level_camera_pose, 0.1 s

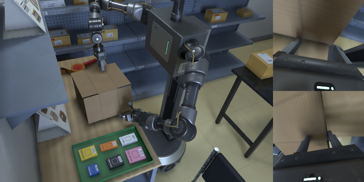R -185 927 1208, 12 96 -24, -44 27 86, 61. L 15 1107 960, -37 61 70, 89 0 47, 110. Base. Camera 1123, 4 68 73, 100 -6 0
R454732552512596476456527586061 L504777490463561570589500547110 B500500500

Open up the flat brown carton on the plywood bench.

R458730544510598480455522586060 L502776493461554575589500546110
